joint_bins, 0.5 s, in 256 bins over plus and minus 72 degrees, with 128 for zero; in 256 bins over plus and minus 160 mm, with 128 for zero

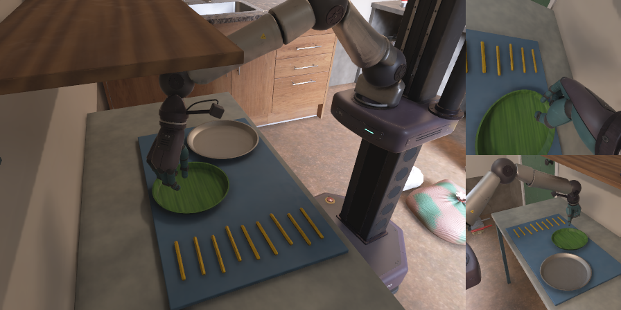R joints -6 56 -18 57 -143 -56 119, 706 26 100, -19 -17 -97, 73 63 -25, 11, tips 15 28 125, 15 66 126, 6 44 74, -10 40 66, -21 39 60. Torso joints 610. Base. Camera 842 590 586, -36 -73 -59, -90 44 -1

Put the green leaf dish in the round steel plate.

125 137 122 119 135 127 128 31 128 128 128 128 128 128 128 128 128 128 128 128 128 128 128 127 128 128 128
